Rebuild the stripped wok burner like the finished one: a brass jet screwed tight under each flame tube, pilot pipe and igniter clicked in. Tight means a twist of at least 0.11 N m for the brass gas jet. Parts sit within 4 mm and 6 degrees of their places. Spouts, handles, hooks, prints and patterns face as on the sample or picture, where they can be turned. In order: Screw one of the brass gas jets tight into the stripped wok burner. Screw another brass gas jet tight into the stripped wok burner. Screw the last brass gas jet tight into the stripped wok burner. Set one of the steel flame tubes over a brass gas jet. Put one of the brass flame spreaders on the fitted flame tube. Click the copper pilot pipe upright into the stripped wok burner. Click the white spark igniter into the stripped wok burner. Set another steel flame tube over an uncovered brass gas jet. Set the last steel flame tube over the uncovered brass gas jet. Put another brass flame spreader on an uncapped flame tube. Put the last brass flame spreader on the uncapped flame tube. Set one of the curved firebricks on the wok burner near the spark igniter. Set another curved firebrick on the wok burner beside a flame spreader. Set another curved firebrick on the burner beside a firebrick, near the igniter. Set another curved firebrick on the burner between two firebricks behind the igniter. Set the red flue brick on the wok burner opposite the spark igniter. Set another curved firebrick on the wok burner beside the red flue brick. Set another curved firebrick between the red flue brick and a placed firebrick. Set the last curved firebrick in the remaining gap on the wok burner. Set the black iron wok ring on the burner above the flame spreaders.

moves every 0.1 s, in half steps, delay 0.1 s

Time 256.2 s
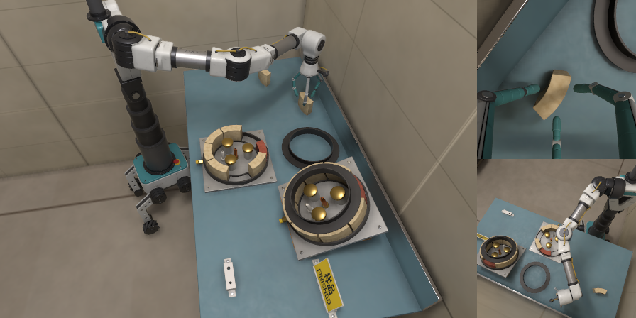C552 R567756540500600500406500465066t500460700i534520700m466520700e487672494

R496512500t500506500i495497500m505498500
Rt500506500i495497500m505498500
R495500501501502498500t500506500i495497500m505498500
Rt500506500i495497500m505497500
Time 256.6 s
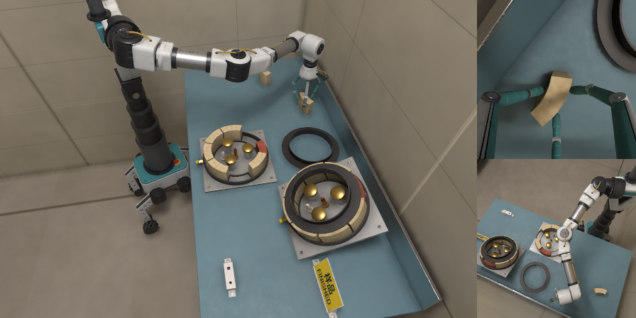C552 R567759540500600500406500465052t500468700i528516700m471517700e487674495

R496496500500500500500t500506500i495497500m505497500
Rt500500499i495497500m505497500
R497496501t500502499i499499499m501499499
Rt500511497i488493496m511493496
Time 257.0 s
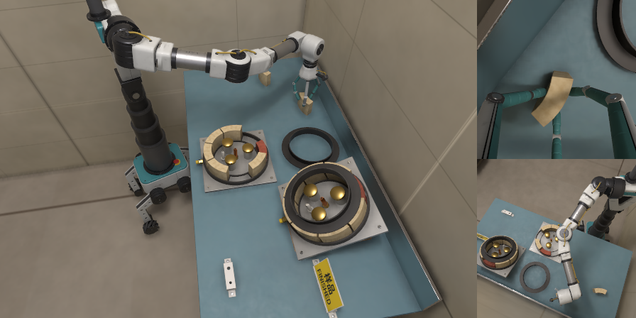C552 R567759540500600500406500465043t500472700i524514700m476514700e487674494

Rt500521494i478487492m521487492
Rt500526492i470482488m529483489
Ri473481488m527482489
R495488501i474480489
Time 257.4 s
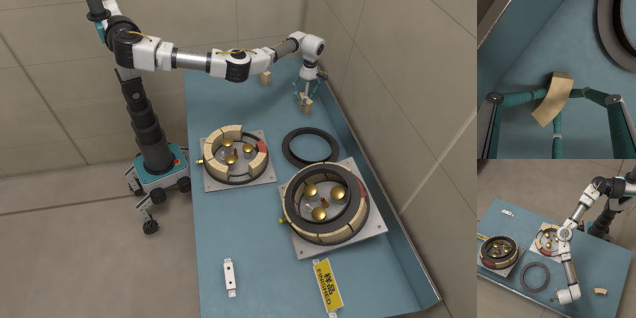C552 R567759540500600500406500465037t500475699i520514699m479514699e487674495

R496474500500502500500
R496446500500506500500i476480490m524481490
R496412500501512498500
R485384493501520498500e504448467
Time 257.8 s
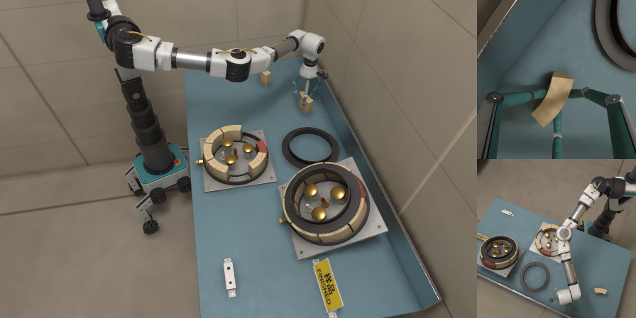C552 R567755540500600500406500467036t500475699i520513699m480514698e487671493

R469374481500530500500
R457388467500546500500
R445420459499564502500i476479489m524481490
R438450452499578502500
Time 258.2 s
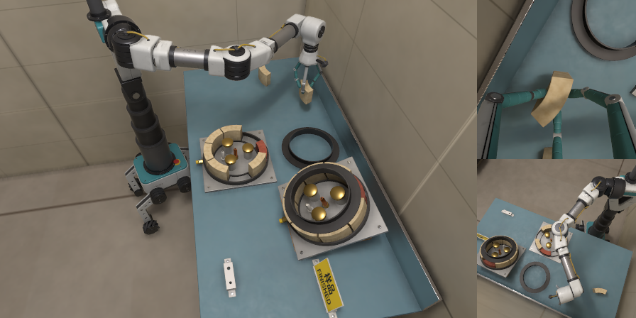C552 R563737537500600500402501482036t500475699i520513699m480513698e486664484

R429472447499586502500
R423486441500588500500m523480490
R419492437500590500500e463496403
R418494435500590500500
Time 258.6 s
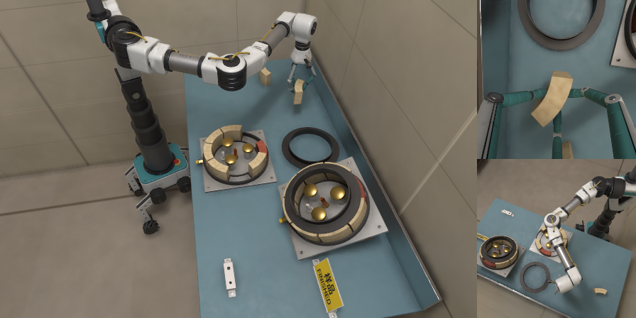C552 R551731527501600500407501537036t500474699i520513699m480513698e480663463

R418494435501590503500i477478489m522479490
R415494436501588503500
R415496436501588503500
R416496434499588502500
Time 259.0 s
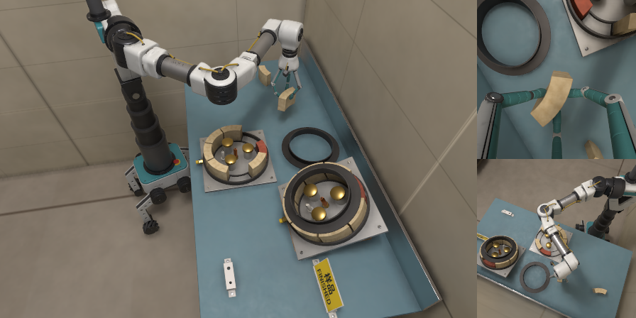C552 R537731516501600500439500579036t500474699i520512699m480512698e471662447

R416496434499590502500
R416494434500590500500
R415496436500590500500
R411498431500588500500
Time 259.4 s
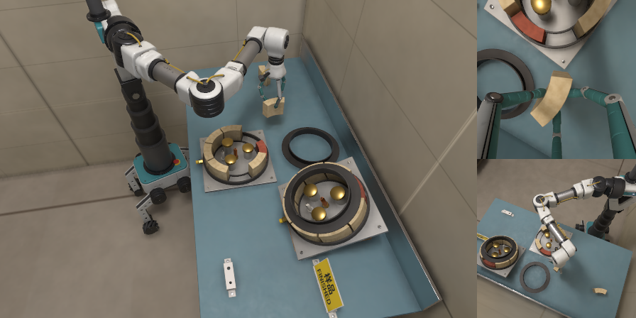C552 R524731506501600500481500598036t500474699i520512699m480512698e463662436

R406500428501588503500i478478489m521480490
R412504432501586503500
R426510445501580503500
R450516463500564500500
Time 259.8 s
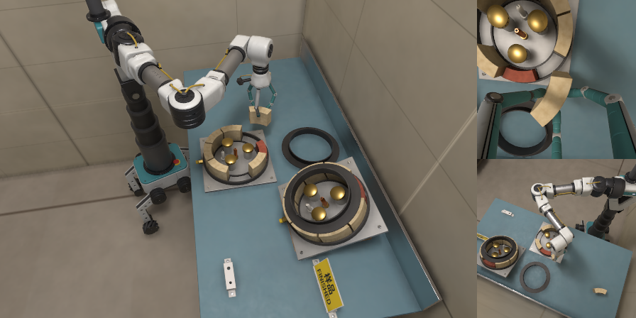C552 R509732493500600500533500594036t500473699i520512699m480512698e449659423

R469520478500540500500
R483518490499520502500i479479490m520480491
hold
hold
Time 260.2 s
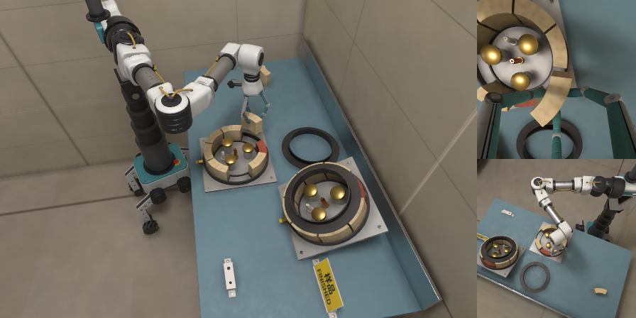C552 R502735488500600500559500581037t500473699i521512699m480512698e442658419

hold
hold
hold
Rm519479491
hold
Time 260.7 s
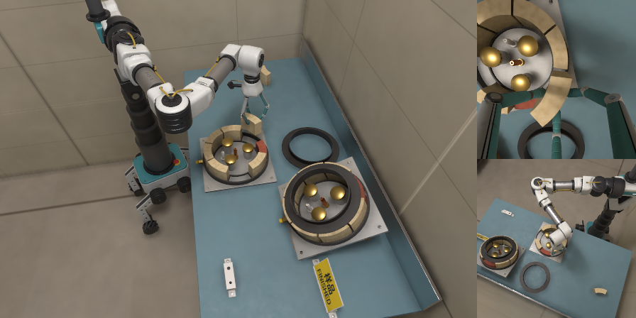C552 R502736488500600500560500580037t500473699i521512699m480512698e442658419

R497496501
hold
Ri480478491
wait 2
R498506503498500499500
R499518506496500500500i481478491m518480492
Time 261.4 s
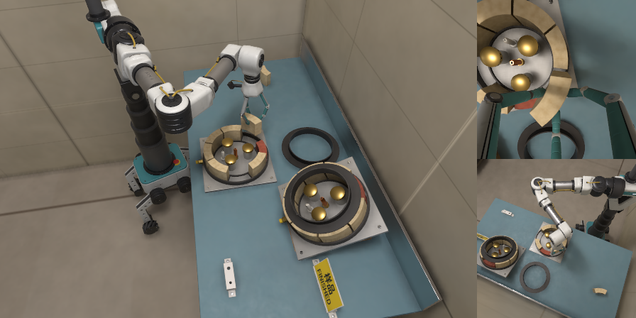C552 R502736488500600500560500580037t500473699i520511699m479511698e442658419

R497536505
R498548503
R497558501
R497560501
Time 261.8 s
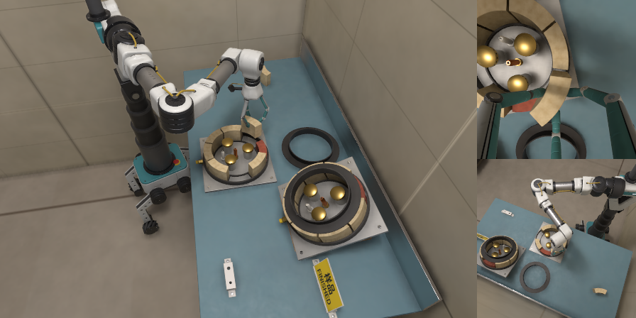C552 R502742488499600498560502580037t500472699i521511699m479511698e444659420

R497560501
R496554502
R497542501
R497528501i482479491m517479492
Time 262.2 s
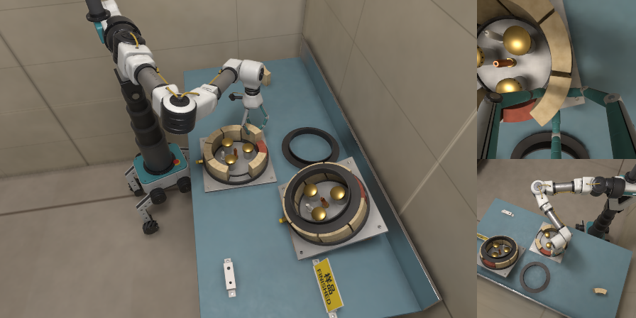C552 R502754488499600498560502580037t500472699i521511699m479511698e445662421

hold
hold
hold
R497500501t500521494i485486494m514487495
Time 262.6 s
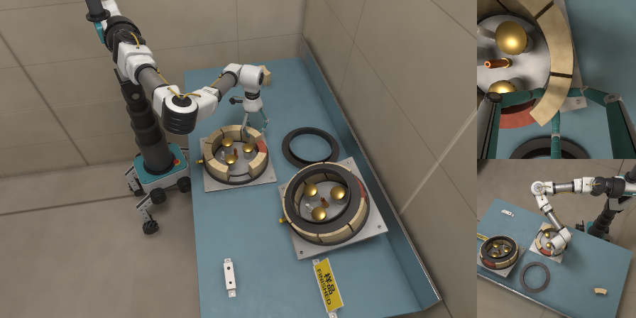C552 R502757488500600498560502580037t500472699i521511699m479511698e445662421

R497498501t500507498i495494498m504495498
Rt500499500i501500500m499500500
Rt500499500i501501500m499500500
Rt500499500i502501500m498501500
Rt500499500i502501500m498501500
Rt500495500i507503500m494504500
Rt500494500i507504500m494504500
Rt500496500m495504501
